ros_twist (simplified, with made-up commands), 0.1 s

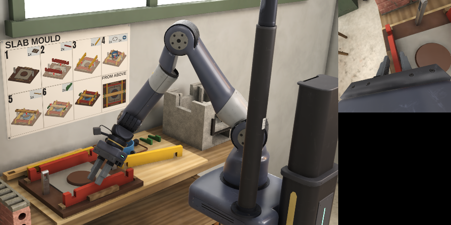R 400 356 89, 1 64 -77, 100 -2 0, 31. Base. Camera -774 1233 879, 65 -67 -35, -71 -71 4

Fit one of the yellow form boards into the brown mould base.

twist: {linear: {x: 0.019, y: -0.108, z: 0.118}, angular: {x: 0.05, y: -0.05, z: -0.07}}
gripper: {position: 0.031}
cmd_vel: {linear: {x: 0.000, y: 0.000}, angular: {z: 0.00}}
